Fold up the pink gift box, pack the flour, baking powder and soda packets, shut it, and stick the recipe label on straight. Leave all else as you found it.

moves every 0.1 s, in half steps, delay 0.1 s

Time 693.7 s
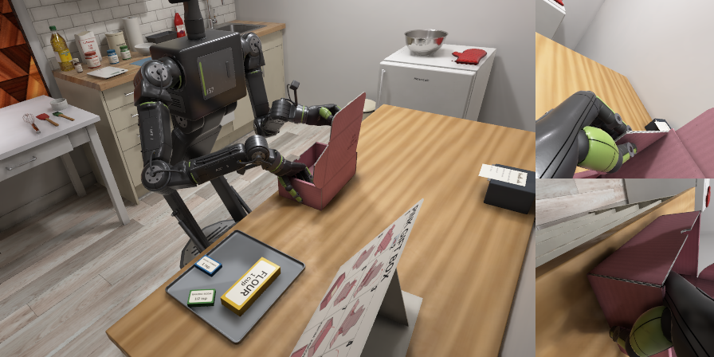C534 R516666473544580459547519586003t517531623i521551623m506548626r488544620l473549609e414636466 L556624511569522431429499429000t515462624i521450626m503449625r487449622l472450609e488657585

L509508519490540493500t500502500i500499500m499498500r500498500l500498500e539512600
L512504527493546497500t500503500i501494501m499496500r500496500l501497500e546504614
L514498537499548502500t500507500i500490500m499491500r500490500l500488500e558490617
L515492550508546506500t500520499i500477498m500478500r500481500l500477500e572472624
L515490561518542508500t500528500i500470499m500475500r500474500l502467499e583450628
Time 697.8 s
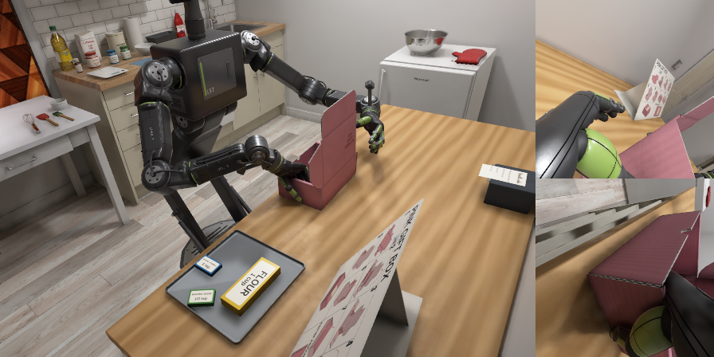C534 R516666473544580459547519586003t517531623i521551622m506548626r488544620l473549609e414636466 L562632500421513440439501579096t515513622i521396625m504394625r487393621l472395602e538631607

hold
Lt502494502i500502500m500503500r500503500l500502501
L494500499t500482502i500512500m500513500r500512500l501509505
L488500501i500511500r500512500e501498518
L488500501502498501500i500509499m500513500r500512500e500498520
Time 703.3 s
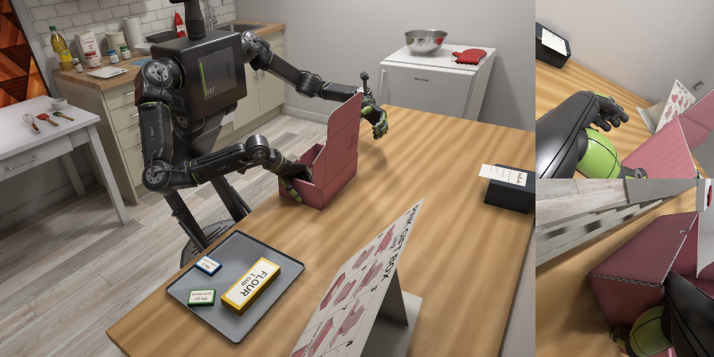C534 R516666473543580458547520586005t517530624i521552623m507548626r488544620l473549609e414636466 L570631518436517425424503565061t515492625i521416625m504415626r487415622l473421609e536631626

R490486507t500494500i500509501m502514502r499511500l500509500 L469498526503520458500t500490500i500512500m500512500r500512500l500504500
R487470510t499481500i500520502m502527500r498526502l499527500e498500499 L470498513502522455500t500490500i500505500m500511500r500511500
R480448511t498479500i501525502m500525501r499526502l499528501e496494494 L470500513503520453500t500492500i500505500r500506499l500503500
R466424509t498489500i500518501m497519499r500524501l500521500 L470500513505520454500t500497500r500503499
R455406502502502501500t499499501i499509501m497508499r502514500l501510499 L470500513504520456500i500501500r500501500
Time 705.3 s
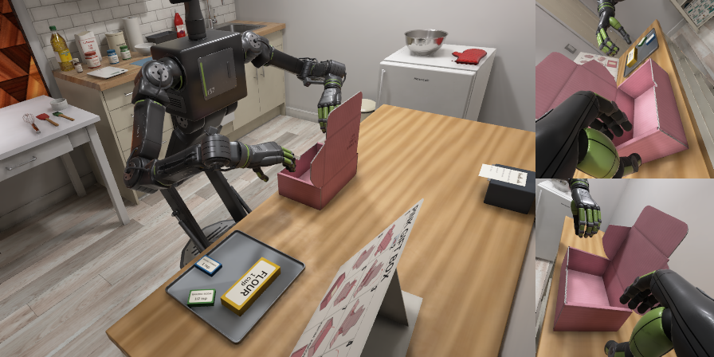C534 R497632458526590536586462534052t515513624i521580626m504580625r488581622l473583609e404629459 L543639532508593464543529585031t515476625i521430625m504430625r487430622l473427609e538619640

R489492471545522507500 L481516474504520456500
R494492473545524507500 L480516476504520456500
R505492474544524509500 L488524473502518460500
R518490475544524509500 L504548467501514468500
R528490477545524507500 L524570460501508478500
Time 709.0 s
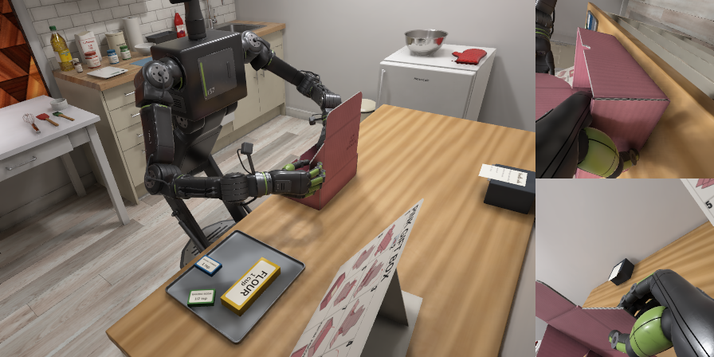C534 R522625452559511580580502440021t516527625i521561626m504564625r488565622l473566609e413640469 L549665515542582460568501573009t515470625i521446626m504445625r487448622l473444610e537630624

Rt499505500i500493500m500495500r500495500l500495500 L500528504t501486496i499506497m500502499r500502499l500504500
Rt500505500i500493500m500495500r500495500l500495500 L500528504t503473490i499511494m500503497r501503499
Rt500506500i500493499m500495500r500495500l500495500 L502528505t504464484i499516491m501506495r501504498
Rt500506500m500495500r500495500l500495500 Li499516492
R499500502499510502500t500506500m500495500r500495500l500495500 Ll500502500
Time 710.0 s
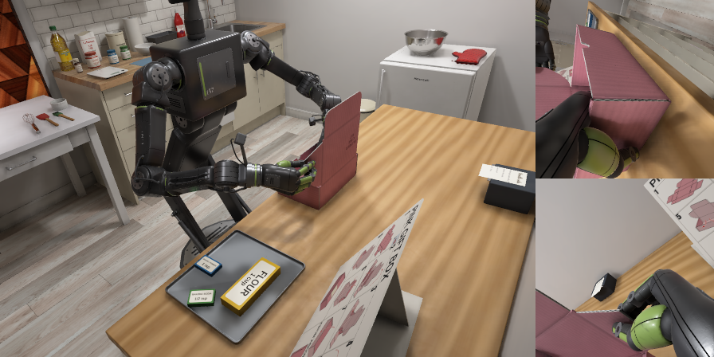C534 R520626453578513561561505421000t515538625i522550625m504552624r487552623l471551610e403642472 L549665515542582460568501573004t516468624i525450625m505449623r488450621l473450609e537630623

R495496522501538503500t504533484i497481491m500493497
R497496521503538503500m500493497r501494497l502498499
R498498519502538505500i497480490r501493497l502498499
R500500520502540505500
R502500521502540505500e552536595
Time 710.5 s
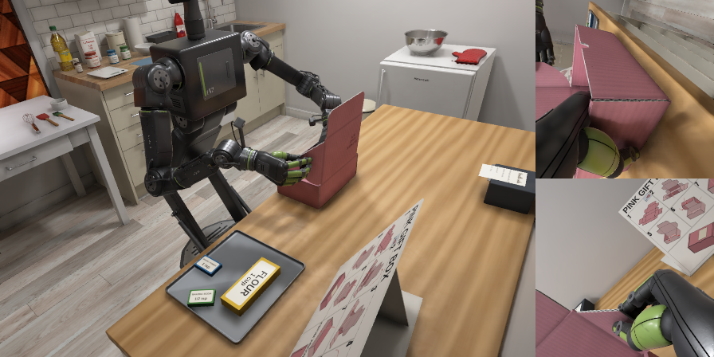C534 R519625457594516531531506405000t515538624i522550625m504551624r487551622l472551609e405654489 L549665515542582460568502573003t517468624i525450625m505449623r488450621l473450609e536630624

R504500521501540507500e544520574
R505500519501540507500e541512562
R506500520502538505500e541508555
R507500523500538504500e542504549
R507500523500540504500e541500542
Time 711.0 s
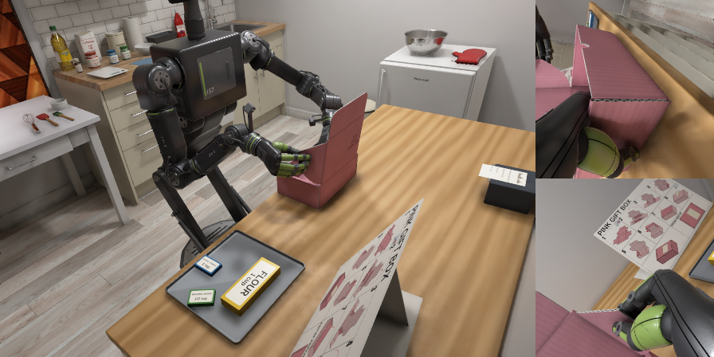C534 R519624460598520496494506400000t515538624i522550625m504551624r487551622l472551609e416660508 L549665515542582460568502573003t517468624i525450625m505449623r488450621l473450609e536630624

R510500522498540504500e541496531
R512500523498538504500t504533483m500495497r502493496e542494519
R513502521498538504500e546490505
R513502519498538504500e550486496
R512500516498530504500e543486493
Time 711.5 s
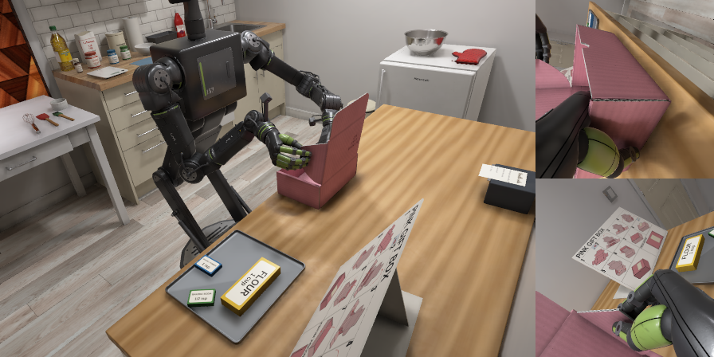C534 R520624465589522461460502409000t515538624i522550625m504551624r488551622l472551609e425659515 L549665515542582460568502574003t517468624i525450625m505449623r488450621l473450609e536630624

R509500508499516502500m500495498r501494497e524492495
hold
hold
hold
R494502499499482493500t502517494i498489496m501498499r500497499l501499500e459506464
R483502499495462487500t500499500i500499500m501500500r500499500l501500500
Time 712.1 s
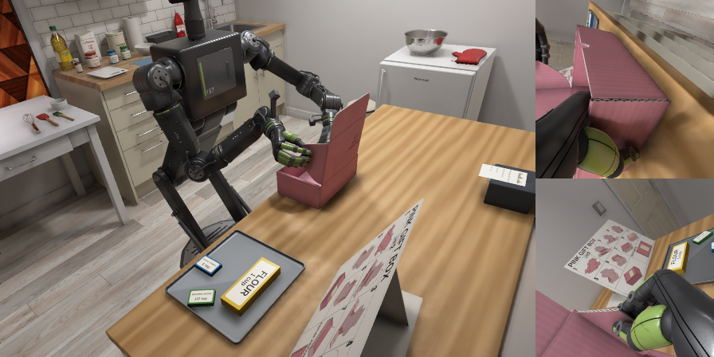C534 R521624466585522452450501413000t515538624i522550625m504551625r488551622l472551609e431657514 L549665515542582460568502574003t517468624i525450625m505449623r488450621l473450609e536630624

R474500489498454490500t500498500i500503500m500502500r500502500l500502500 L498530505
R469498480502452496500t500496500i500505500m499504500r500504500l500505500e402492420
R454492475503454508500t500492499i501512500m499508500r500510500l498514500e396472398
R440486472502458521500t500479499i500526499m500520500r500524500l499523500e395450386
R440486467501460527500t500471500i499527500m500531501r501535498l501527501e398426383
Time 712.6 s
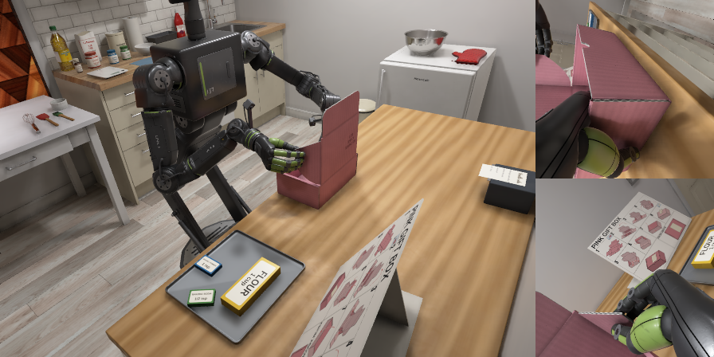C534 R513624464598518488488502401007t515533624i522555626m503556625r487556622l472556609e406656493 L549665515542582460568502574003t516468624i525450624m505449623r488450621l473450609e536630624

R453490462501460529500t500465500i498536500m500535501r500538499l499533497e406406386
R488498453497456523500t500474500i499531499m500534500r500531499l499526495e426398400
R521508442494454513500m501523499l501517494e455398414
R534510436497454507500t500491498i500510498r500509500l501510495e478402425
R534510438497456507500r500503500e496402430
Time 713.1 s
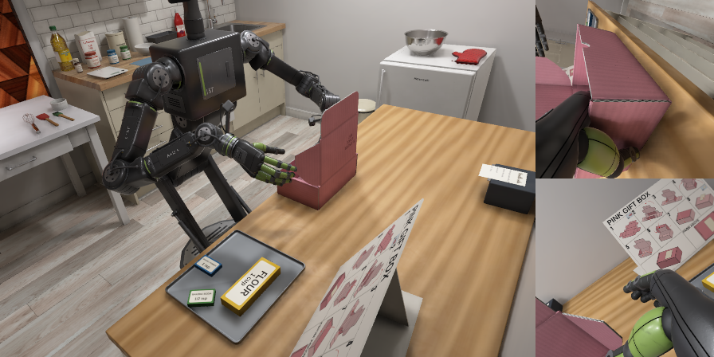C534 R505623454589538525527501404096t515492624i522603625m504603626r487604622l471598606e385632465 L549665515542582460568501574003t516468624i525450624m505449623r488450621l473450609e536630624

R528508447496464505500l500504498e510412443
R523506453496470505500e520434461
R521508457496474505500e530464476
R526508457496474505500e543492486
R531508455498470505500e566516494
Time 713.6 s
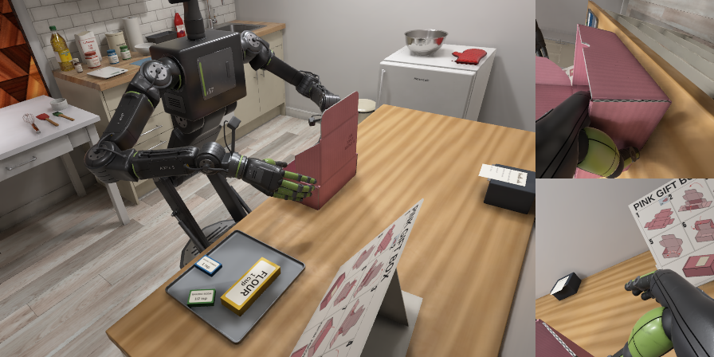C534 R511626441574543551557500418096t515488623i521605624m504607625r487607622l472604602e388612452 L549665515542582460568501574003t516468624i525450624m505449623r488450621l473450609e536630624

R534508454496464505500
R542512475504466495500
R555518509519476482500
R565524535529488473500
R565526550534496471500
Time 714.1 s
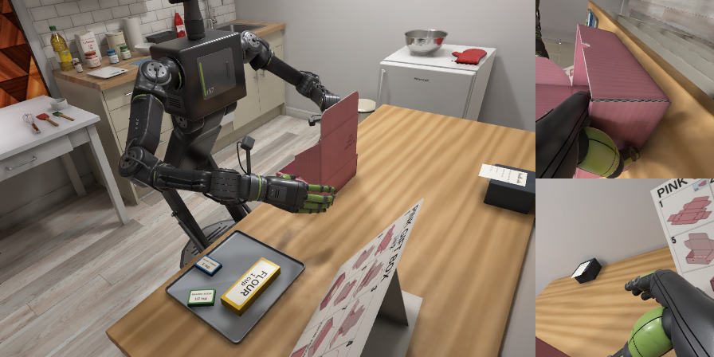C534 R521628434559537572577500437096t515488623i521605624m504607625r487607622l472604602e410620454 L549665515542582460568501574003t516468624i525450624m505449623r488450621l473450609e536630624

R544520554527494479500
R513508554513486490500
R496498553503478499500
R497496556499474502500
R506496555500472500500
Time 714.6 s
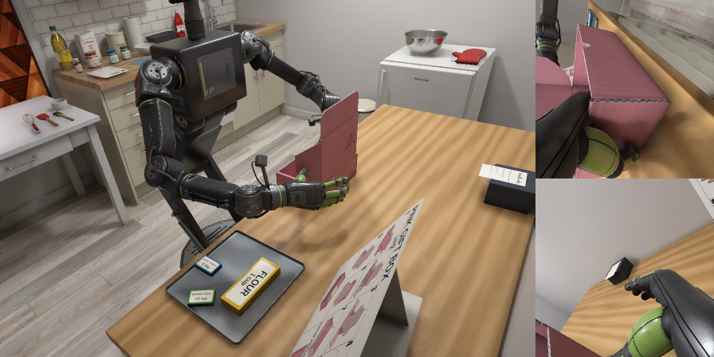C534 R529631448553514583584500446096t515488623i521605624m504607625r487607622l472604602e419629461 L549665515542582460568501574003t516468624i525450624m505449623r488450621l473450609e536630624

R513498554500472500500
R521496553500482500500
R528494551499498502500e505504504
R522494538
R510496517500504500500
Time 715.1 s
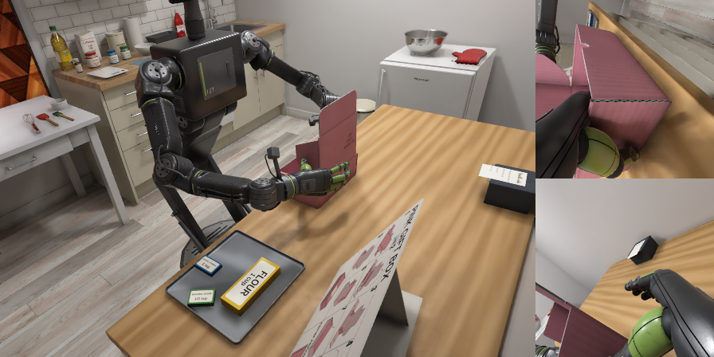C534 R532630462538514592592500462096t514486622i521605624m504607625r487607622l472604602e425629462 L549665515542582460568501573003t516468624i525450624m505449623r488450621l473450609e536630624

Rt502502501
hold
Rt502504501i500499500m500498500r500499500l500499501
R495504507500502500500t501513502i500488501m500487500r500488500l500491505
R486510516500504500500i500488501
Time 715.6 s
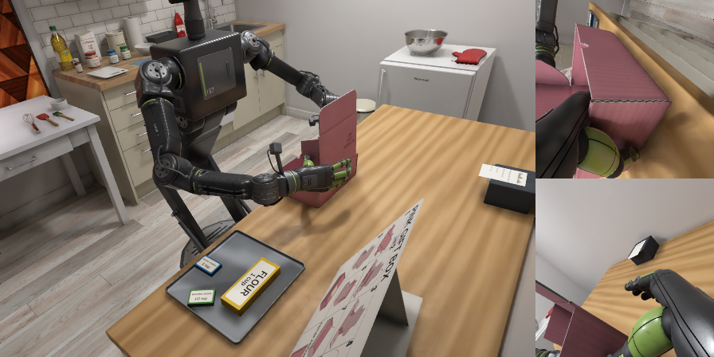C534 R534630464539514591592500461096t515487623i521604625m504606625r487607622l472604602e425629462 L549665515542581460568502573003t517468624i525450624m505449623r488450621l473450609e536630624

R484510517t500503501i500490500m500488500r500489500l500491504
R490504513i500491499m500488500r500489500l500489503
R497500507500502500500i500490499m500488500r500488500l500488502
R499500506500504500500i500489500m500488500r500488500l500489500
R499500506i500488500m500488500r500488500
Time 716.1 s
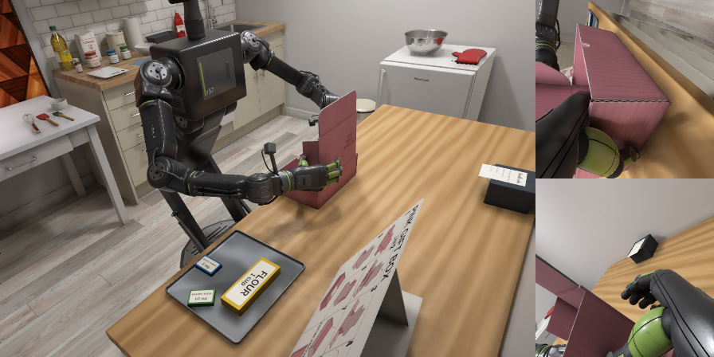C534 R530632467541514590591500459078t515493624i521586625m504586625r488588622l473585610e420632463 L549665515542582460568501574003t516468624i525450624m505449623r488450621l473450609e536630624

R499498508i500488500m500488500r500488500l500492499
R499498506500502500500i500488500m500488500r500488500l500489500
R498500505i500488500m500488500r500488500l500488500
R499500506500504500500t501506501i499500500m500501500r500496500l500497500
R500498509t501509502i500502500
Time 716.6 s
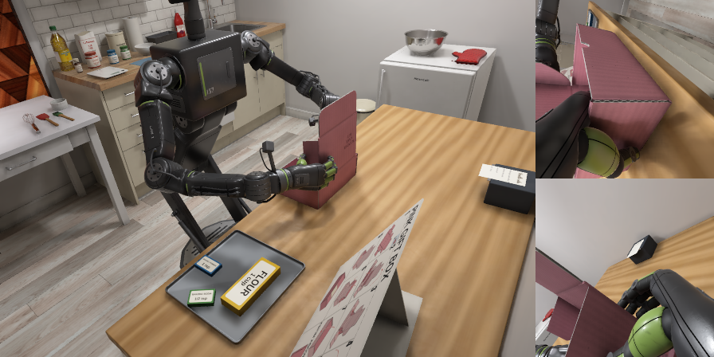C534 R530632469542514590590500457060t514492624i521568626m504568625r488569622l472569609e418633463 L549665515542582460568501574003t516468624i525450624m505449623r488450621l473450609e536630624

R503498508500504500500t501511501i500500499m500502499r500499500l500501500
R507496505500506500500t500509500r500497500l500497500
R507496505
R508494506500504500500
R509494504500506500500t500504500i500497499m500498500r500498499l500498500
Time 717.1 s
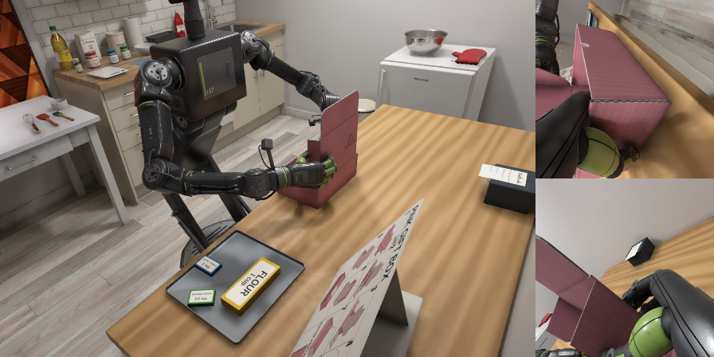C534 R530631470546514588589500454051t515502625i521568625m504568624r487566622l472567609e416633464 L549665515542582460568501574003t516468624i525450624m505449623r488450621l473450609e536630624

R511494505500506500500t501505501i500497500l500498500
R511496505500506500500t501505500i500497500m500497500l500498500
R512496503500506500500i500497500l500498500
R512498503500506500500
R514496504500506500500t502505500i500496500m500497500l500497500
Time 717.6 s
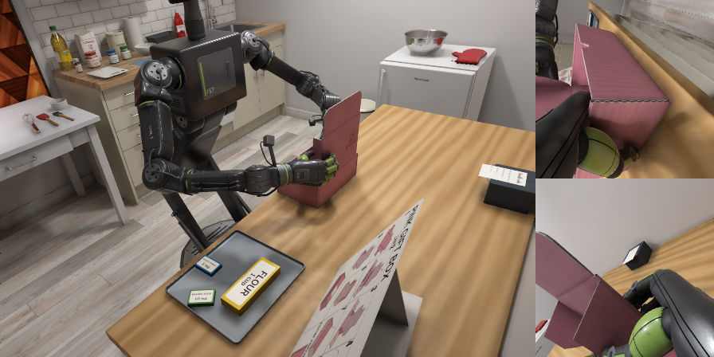C534 R533630471550514585586499449045t514505625i521565625m505565624r487564621l472564609e416633464 L549665515542581460568502573003t516468624i525450624m505449623r488450621l473450609e536630624

R513496501500506500500t502506500i500495500m500496500l500496500
R511496500500506500500t502506500i500495500l500496500
R512498499500506500500t501508500i500494499m500495500l500495500
R512498499500506500500t501508499i500494499m500495500l500495500
R511500500500506500500t501509499i500494499m500494500l500495500
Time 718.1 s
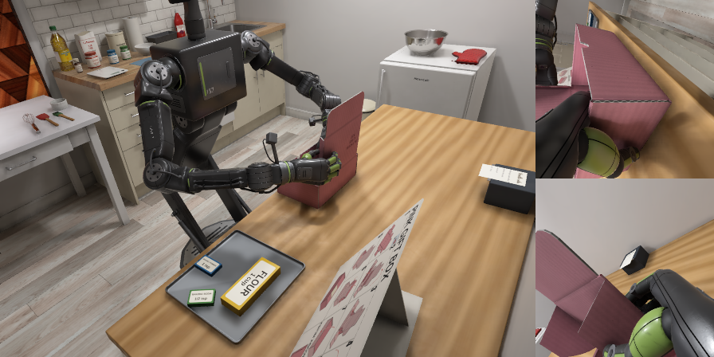C534 R536629470555514583583499445036t515509625i521559625m505561624r487564621l472559609e417633464 L549665515542581460568502574003t516468624i525450624m505449623r488450621l473450609e536630624

R508500501500506500500t501510499i500493499m500494499l501495500
R506500501t501510499i500493499m500495499l501495500
R505500498499504502500t501511499i499492499m500495500l500495500
Rt501511499i499492499m500495500l500496500
Rt501511499i499492499m500495500
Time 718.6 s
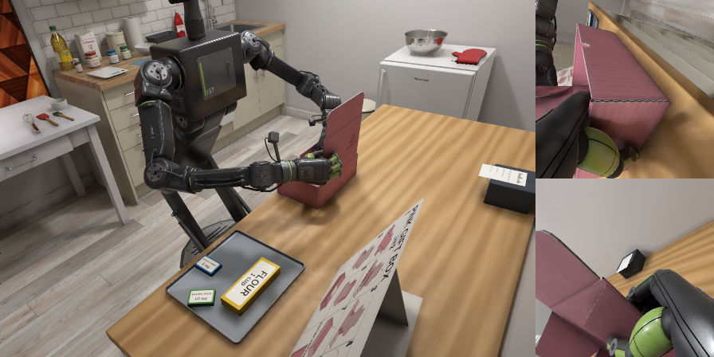C534 R538630470558514580581500441018t516519624i521551624m505552624r487564621l472551609e417633463 L549665515542582460568501574003t516468624i525450624m505449623r488450621l473450609e536630624

Rt501511498i500491497m500494499
Rt500511498i500491497m500494499r500499500
Rt500509499
Rt500506499i499495498m500497500
Rt500504500i499497499m500499500
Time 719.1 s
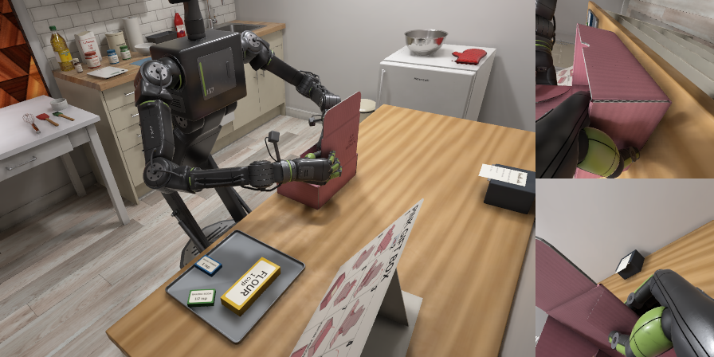C534 R538630470559515580580500441006t516525624i522546624m504546624r487564621l472549609e417633463 L549665515542582460568501574003t516468624i525450624m505449623r488450621l473450609e536630624

R504502502t500502500i499498499r500501500
Rt500501500i499499500
hold
Rt499501499i500501500
Rt499501500m500501500r500501500
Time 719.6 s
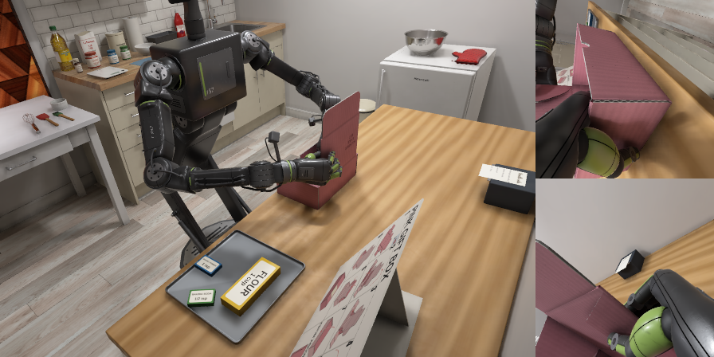C534 R538630470559514580581500441008t516523624i521545624m504545624r487564621l472549609e417633463 L549665515542582460568501574003t516468624i525450624m505449623r488450621l473450609e536630624

hold
R502500495t500501500m500500501r500500501
R500500485t501499500i500501500m500501500r500501500l500501500
R494498473t501497500i500503501m500503500r500503500l500504500
R486498463t500496499i500506500m500507499r500505500l499506500
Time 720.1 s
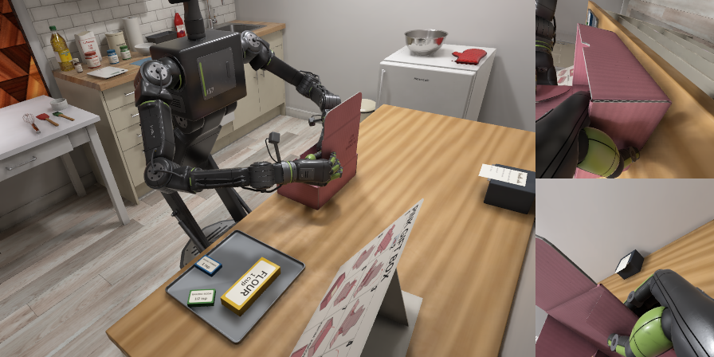C534 R538630469559515580581500441010t515521624i521547624m504546625r487565622l472549609e418633463 L549665515542582460568501574003t516468624i525450624m505449623r488450621l473450609e536630624

R474500454500500500500t500486499i500524501m500524501r500517500l500527500e484492491
R462500448t500475498i500533501m500535501r500526501l500528501
R451498442t500467497i500539501m500537501r500523501l501531499
R451500443t499481499i500526500r500517499l501523497
R471498467t500499500m500513499r500505499
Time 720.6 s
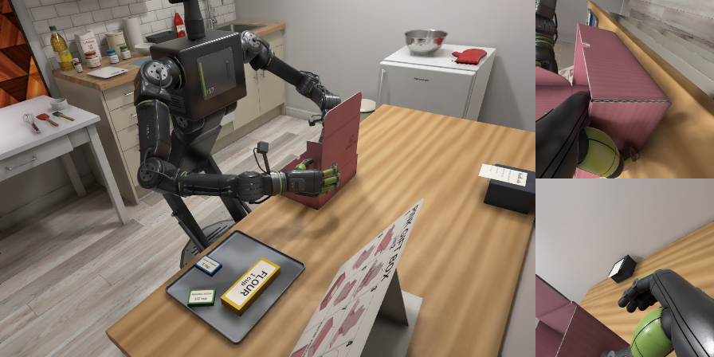C534 R529630456559514580581500441070t516495624i521580626m504581626r487590623l472580610e413631462 L549665515542582460568501574003t516468624i525450624m505449623r488450621l473450609e536630624

R491498492t499511502r500500499
Rt500512502l500502499
R504500502i500501500m500501500
Rt500504500
hold
